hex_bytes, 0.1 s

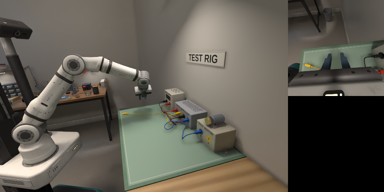R -41 337 927, -11 78 61, 98 -1 19, 28. Camera 442, -3 33 94, 100 9 0

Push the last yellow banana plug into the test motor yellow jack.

80975881792B807683BE5
